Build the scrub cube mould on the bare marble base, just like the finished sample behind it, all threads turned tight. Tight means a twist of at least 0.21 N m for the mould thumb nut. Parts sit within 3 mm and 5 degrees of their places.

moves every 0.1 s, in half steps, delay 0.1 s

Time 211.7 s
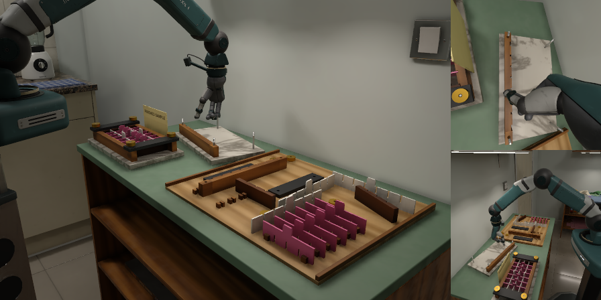C520 R485584552475580445533560573000t560550612i520541616m505540609e433475515

R520500463500566500500
R520500463500568500500
R520498465500568500500
R520498463500568500500
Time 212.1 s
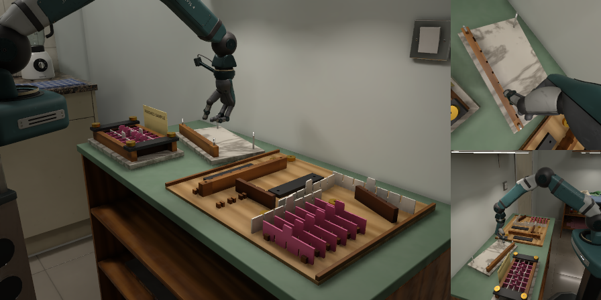C520 R489584545452580463563560549000t560550612i520541616m505540609e435474509

R518500461500566500500
R516500461500566500500
R516500463500566500500
R516500461500568500500
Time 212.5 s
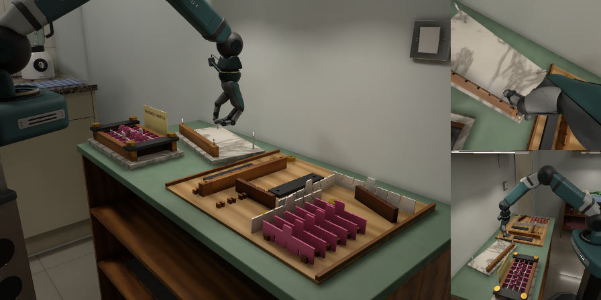C520 R492584538441580490579560514000t560550612i520541616m505540609e437472504

R516500463500566500500
R514500463500566500500
R514500463500566500500
R512500461500566500500
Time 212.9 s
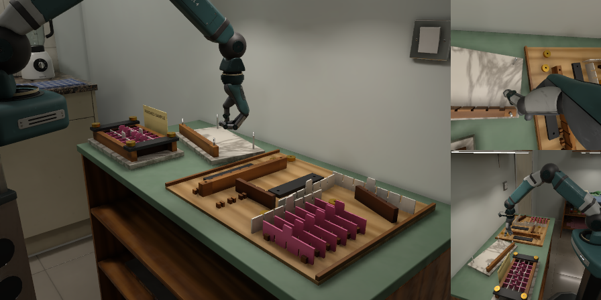C520 R495584531442580518576560475000t560550612i520541616m505540609e438470499

R512498461500566500500
R510500463500566500500
R510500465500566500500
R510500465500568500500
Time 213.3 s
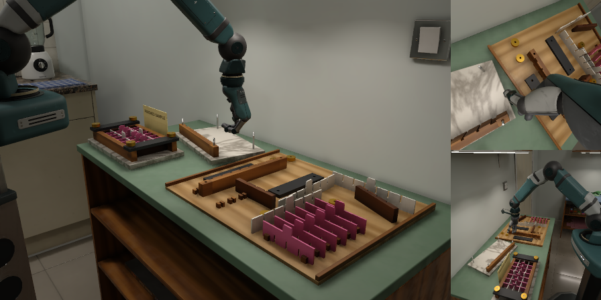C520 R498584524458580543556560443000t560550612i520541616m505540609e437467494

R510500465500566500500
R510500465500566500500
R510500467500566500500
R510500467500568500500
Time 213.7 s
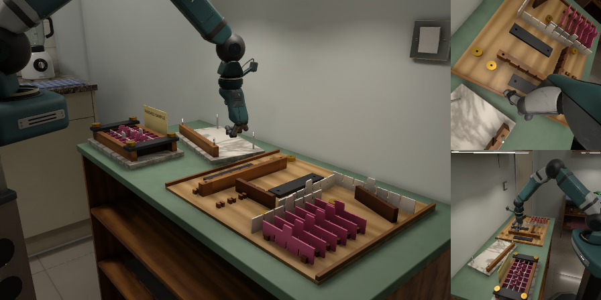C520 R501584517483580558523560423000t560550612i520541616m505540609e437465490

R508500468500568500500
R508500468500566500500
R508500468500566500500
R510500471500568500500
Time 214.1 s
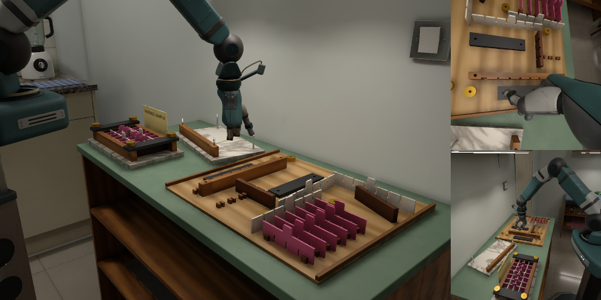C520 R504584512508580560489560421000t560550612i520541616m505540609e436464488

R510500471500568500500
R510504471500568500500
R510510473500566500500
R510524475500564500500
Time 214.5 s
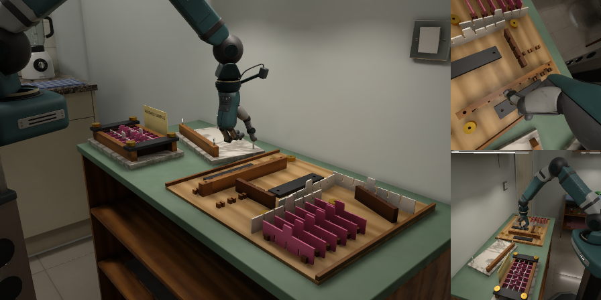C520 R507584504539580546449560439000t560550612i520541616m505540609e437464486

R511534477500560500500
R507540482500544500500
R505540490500524500500
R500528496
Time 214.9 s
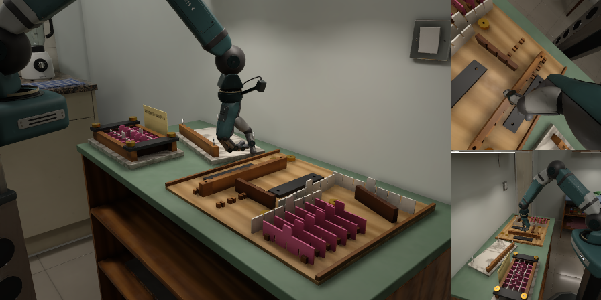C520 R509591500551580532433560457000t560550612i520541616m505540609e440467486

R500510498500502500500
hold
hold
R500518498
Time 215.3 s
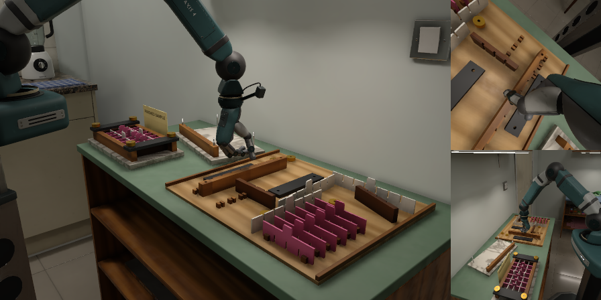C520 R509594500552580531432560459000t560550612i520541616m505540609e441469486

R500536498
R500544498
R500538498
R500528496500502500500
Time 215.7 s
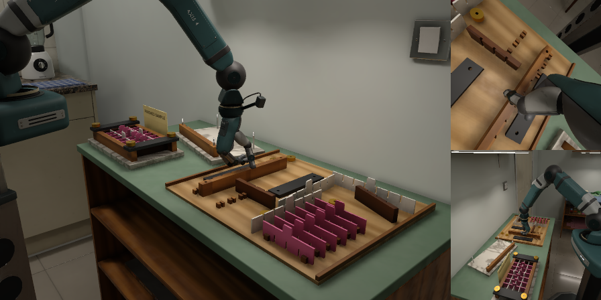C520 R510601499551580531432560458000t560550612i520541616m505540609e445474487

R500520496
hold
R500504500
hold
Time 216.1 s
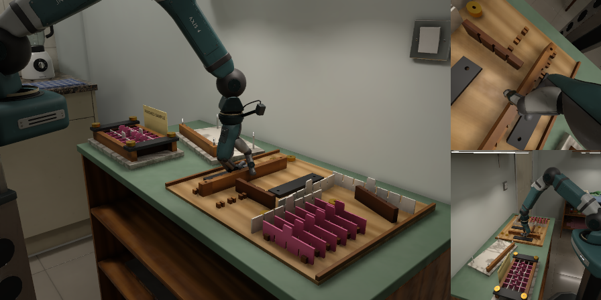C520 R510604499552580531432560459000t560550612i520541616m505540609e446476487

Ri500500499
Rt487507501
Rt486509500
Rt488508499
Rt487509498i500499501
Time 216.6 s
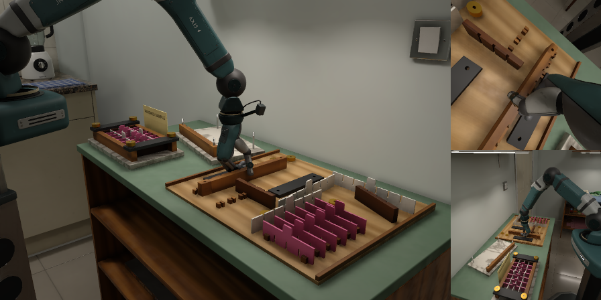C520 R510604499552580531432560459000t551554613i519542616m505540609e446476487

Rt487511497
Rt487512497i500497500
Ri500496499
Rt491508498
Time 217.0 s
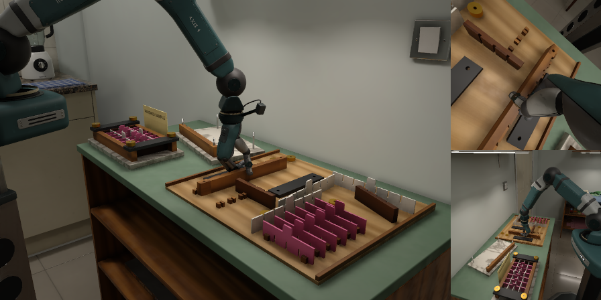C520 R510603499552580531432560459000t549556613i519544618m505540609e446476487

hold
hold
R500492500
R500480502
R500466502
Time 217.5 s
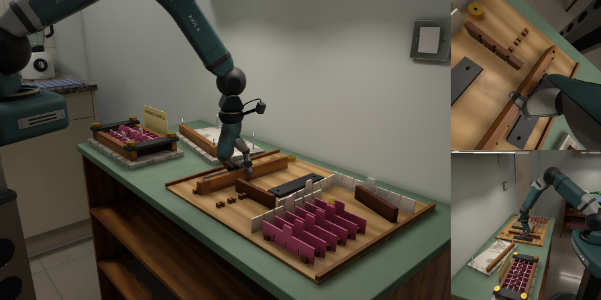C520 R510602499552580531432560459000t549556613i518545619m505540610e445475487

R498458500
R498458500
R500464500
R500478500
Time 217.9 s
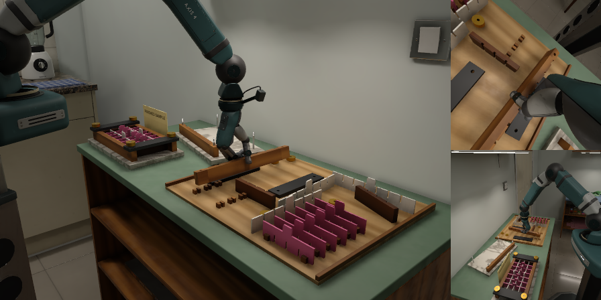C520 R510594499552580531432560459000t549557612i518545619m505540610e441470486

hold
hold
hold
R500480502
R500460506500496500500
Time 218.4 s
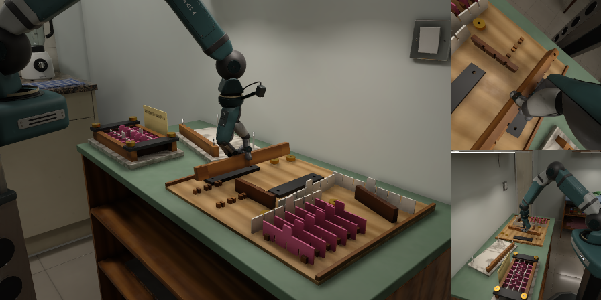C520 R510593499552580531431560459000t549557612i518545619m505540610e440468486

R496442526500486502500
R495438550500474502500
R493454582500458504500
R490480606500444506500
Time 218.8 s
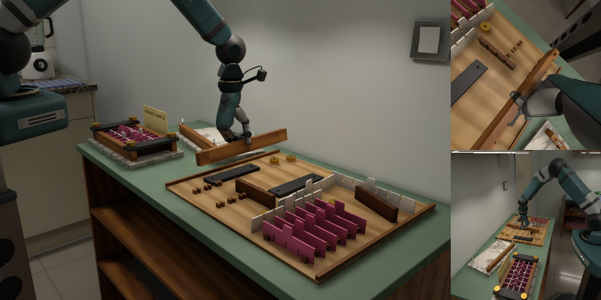C520 R509581506547580537437560450000t549557612i518545619m505540610e435463489

R489496618500438506500
R489500618500438504500
R489500618500438504500
R489498620500438506500
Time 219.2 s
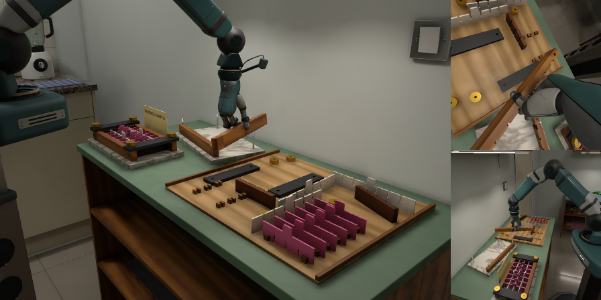C520 R505580531523582552462557427000t549557612i518545619m505540610e436468500

R489498620500438506500
R489500622502438506500
R491500620502438504500
R491500620502440506500
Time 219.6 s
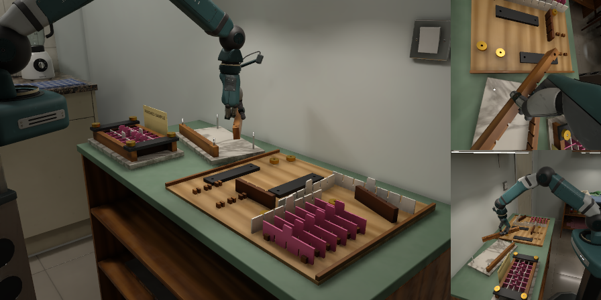C520 R502580557494582556495556417000t549557612i518545619m505540610e437478512

R491502610502444506500
R492506594502452504500
R496516562502468502500
R500524532502484500500
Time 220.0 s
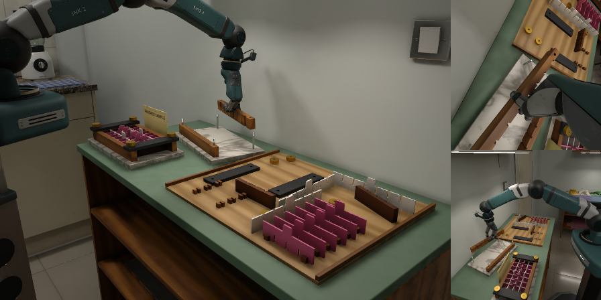C520 R499581578470581550524557421000t549557612i518545619m505540610e438494523

R501518510
hold
hold
hold
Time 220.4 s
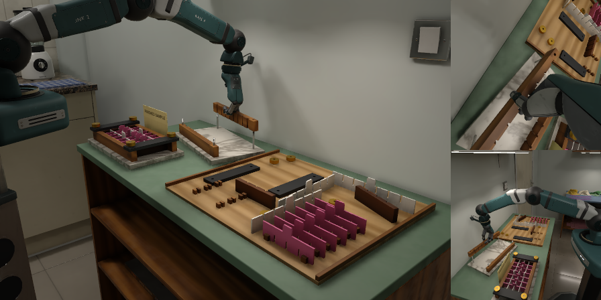C520 R499584581468581549527557423000t549557612i518545619m505540610e438496524

hold
R500502498
R502504496
R502506498
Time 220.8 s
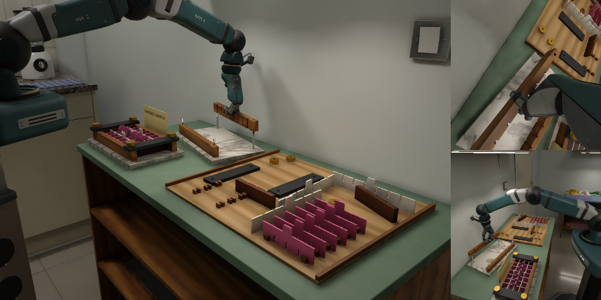C520 R499584580468581549527557423000t549557612i518545619m505540610e439496523

R502508500
R500508500
R498508500
R498508500
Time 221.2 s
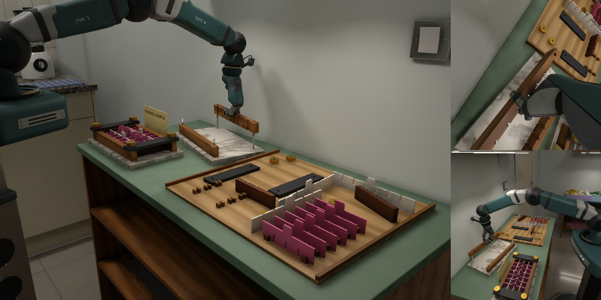C520 R499586580468581549527557423000t549557612i518545619m505540610e439497523

R500508500
R502504500
hold
R500500500
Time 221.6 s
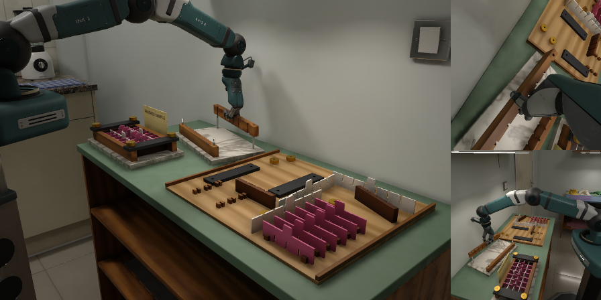C520 R499587580468581549527557423000t549557612i518545619m505540610e439498524

hold
hold
hold
R498500500
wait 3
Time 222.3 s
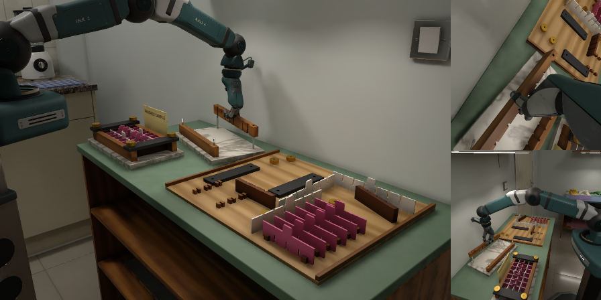C520 R499587580468581549527557423000t549557612i518545619m505540610e439497524

hold
hold
R498500500
R500502500
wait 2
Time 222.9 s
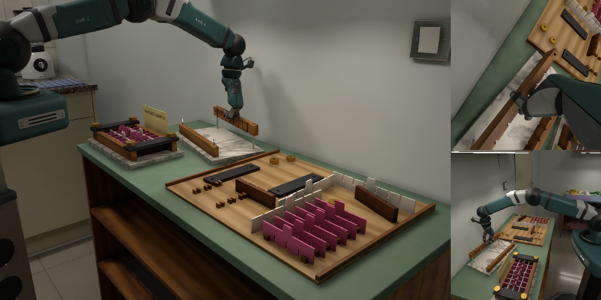C520 R499588580468581549527557423000t549557612i518545619m505540610e439498524

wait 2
R498500502500498500500
R498502502
R498504502
R500504500
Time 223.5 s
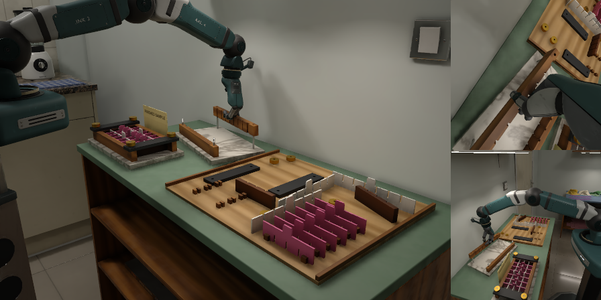C520 R499588581467581549528557423000t549557612i518545619m505540610e439498524

R500504500
R500506500
R500506500
R500500500
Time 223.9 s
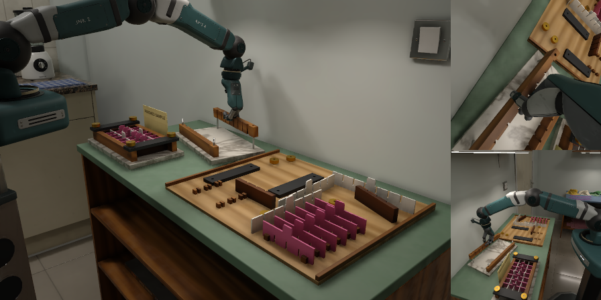C520 R499589581468581549528557423000t549558612i518545619m505540610e439499524

hold
hold
hold
hold
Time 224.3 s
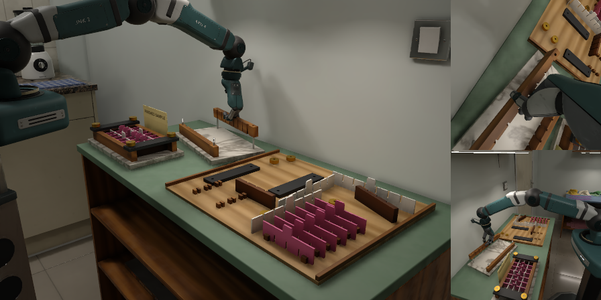C520 R499589581468581549528557423000t549558612i518545619m505540610e439499524

hold
R500498500
R498496500500498500500
hold
R498498502
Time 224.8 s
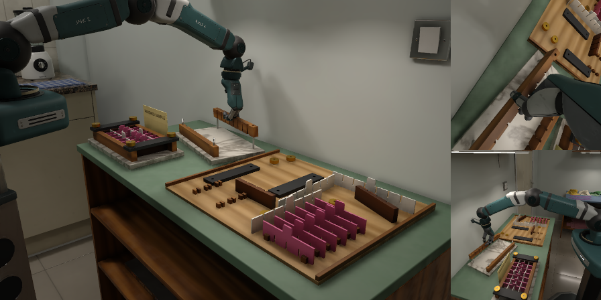C520 R498589581467581549528557423000t549558612i518545619m505540610e439498524

hold
hold
R498502502
R498502500
hold
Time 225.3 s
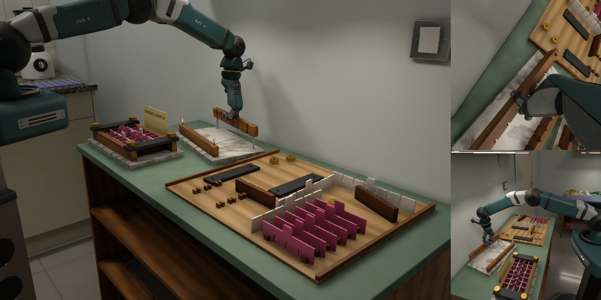C520 R498589581467581549528557423000t549558612i518545619m505540610e439498524

R500502500
hold
R500502502
hold
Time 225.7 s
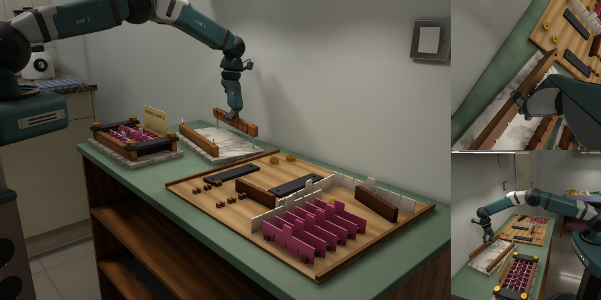C520 R498589581467581549528558423000t549558612i518545619m505540610e439498524

hold
R500504502
hold
hold
hold
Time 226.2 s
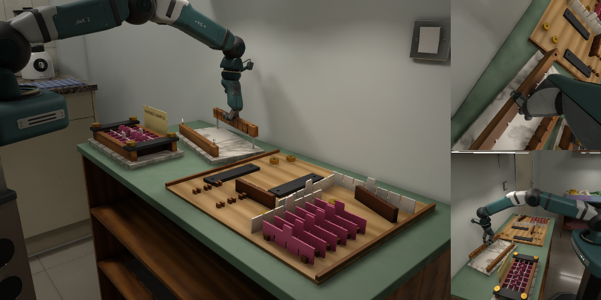C520 R498589581467581549528558423000t549558612i518545619m505540610e439499524

R498502500
hold
hold
R500502500
hold
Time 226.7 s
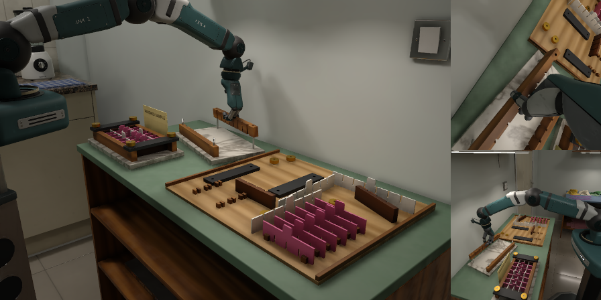C520 R498589581467581549528558423000t549558612i518545619m505540610e439498524

hold
hold
hold
R500504500
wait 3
R500502500
R500500500
R500498500
R500496500
hold
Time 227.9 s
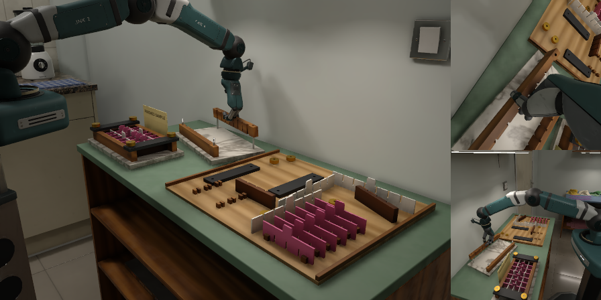C520 R498589581467581548528557423000t549558612i518545619m505540610e439498524

hold
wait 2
R500500498
hold
hold
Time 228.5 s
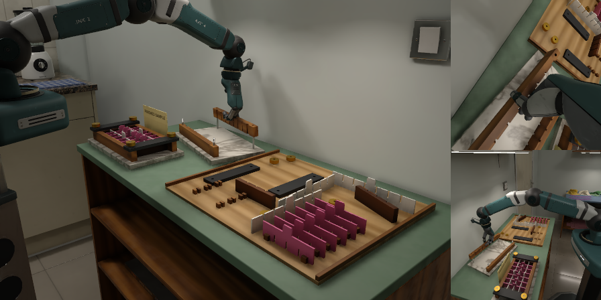C520 R498589581467581548528557423000t549558612i518545619m505540610e439498524

R500502500
hold
R500500498
hold
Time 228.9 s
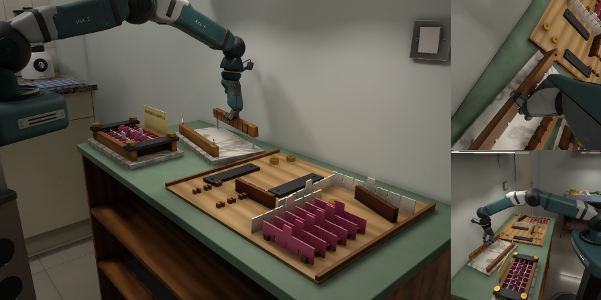C520 R498589580467581548528557423000t549558612i518545619m505540610e439498524

R498500498
R498500500
hold
R498500502
